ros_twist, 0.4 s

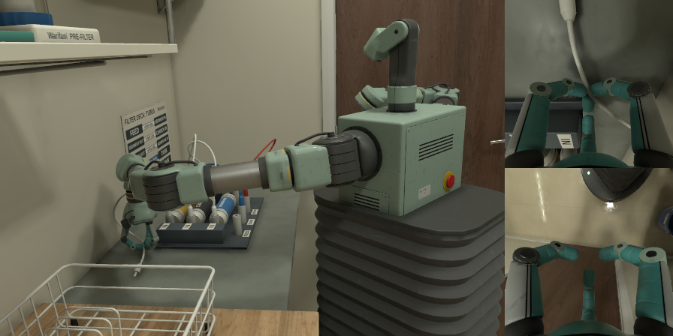R 274 -311 141, -24 -5 -97, 93 25 -25, 33, tips 0 -24 133, 21 13 133, -21 12 132. L 543 461 21, 0 0 -100, 31 95 0, 5, tips 0 11 133, 9 -6 133, -8 -5 133. Base. Camera -537 898 552, 76 -59 -27, -63 -77 -6

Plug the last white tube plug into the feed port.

right_twist: {linear: {x: 0.000, y: 0.000, z: 0.000}, angular: {x: 0.00, y: 0.00, z: 0.00}}
right_gripper: {position: 0.033}
right_thumb: {thumb_x: 0.000, thumb_y: 0.000, thumb_z: 0.000}
right_index: {index_x: 0.000, index_y: 0.000, index_z: 0.000}
right_middle: {middle_x: 0.000, middle_y: 0.000, middle_z: 0.000}
left_twist: {linear: {x: 0.000, y: 0.000, z: 0.000}, angular: {x: 0.00, y: 0.00, z: 0.00}}
left_gripper: {position: 0.033}
left_thumb: {thumb_x: 0.000, thumb_y: 0.048, thumb_z: 0.008}
left_index: {index_x: 0.047, index_y: -0.027, index_z: 0.010}
left_middle: {middle_x: -0.044, middle_y: -0.026, middle_z: 0.010}
cmd_vel: {linear: {x: 0.000, y: 0.000}, angular: {z: 0.000}}
